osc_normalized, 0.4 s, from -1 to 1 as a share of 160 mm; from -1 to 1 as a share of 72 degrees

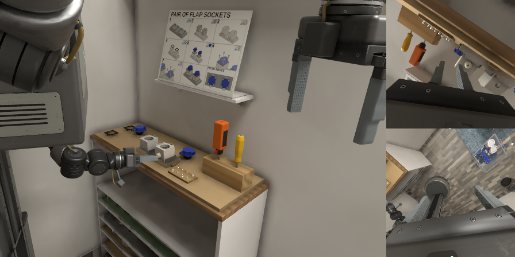R 440 -396 467, 0 0 -100, 0 -100 0, 110. L 341 289 78, 97 18 -13, -22 91 -34, 30. Base. Camera 163 -661 570, 31 88 -35, 95 -32 5

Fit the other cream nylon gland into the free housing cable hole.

[0.000, 0.000, 0.000, 0.000, 0.000, 0.000, -1.00, 0.635, -0.010, 0.134, 0.133, 0.242, -0.259, 0.46, 0.000, 0.000, 0.000]
